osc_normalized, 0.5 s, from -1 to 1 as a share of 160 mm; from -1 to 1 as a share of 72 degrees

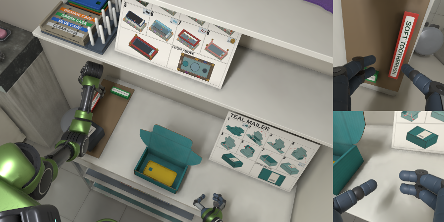R 587 -176 82, 65 60 -47, 68 -73 0, 34, tips 0 -26 129, 12 24 130, -12 25 130. L 541 595 98, 14 -11 -98, -50 85 -16, 44, tips 0 31 146, 12 -30 146, -12 -30 146. Base. Camera 173 -233 1407, 38 33 -87, 72 -69 5

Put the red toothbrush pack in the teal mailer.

[0.000, 0.000, 0.000, 0.000, 0.000, 0.000, 0.46, 0.000, 0.000, 0.000, 0.000, 0.000, 0.000, 0.000, 0.000, 0.000, -0.065, 0.050, -0.050, 0.042, 0.064, -0.039, 0.30, 0.000, 0.000, 0.000, 0.000, 0.000, 0.000, 0.000, 0.000, 0.000, 0.000, 0.000, 0.000]
